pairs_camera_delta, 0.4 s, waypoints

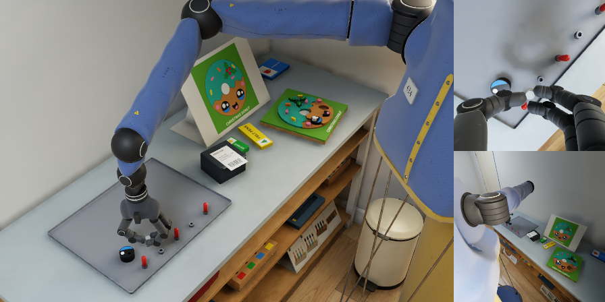R -231 262 1593, 7 78 62, 100 -3 -7, 6, tips 0 -17 159, 15 16 160, -15 7 159. Camera 1276, 1 -78 -63

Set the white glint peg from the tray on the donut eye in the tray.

position x=-47 y=+8 z=-9 rotation rx=+0.4 ry=-9.5 rz=-7.4 grip=-6 thumb thumb_x=+0 thumb_y=+5 thumb_z=-2 index index_x=+0 index_y=-6 index_z=-3 middle middle_x=+0 middle_y=-1 middle_z=-1
